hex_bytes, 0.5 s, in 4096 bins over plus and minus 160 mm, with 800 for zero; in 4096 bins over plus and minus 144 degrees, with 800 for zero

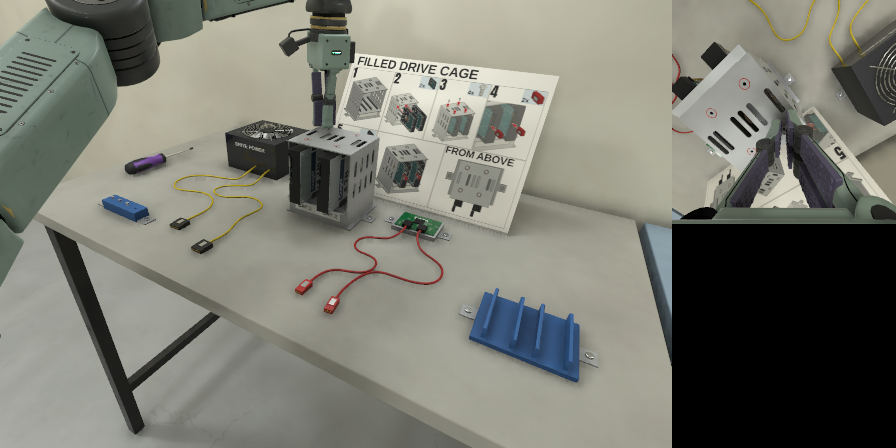R -11 197 729, 0 100 0, -37 0 93, 5. Base. Camera 368, 2 51 86, 100 -4 0

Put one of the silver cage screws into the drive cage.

7FF7FE836800800800F49800800800
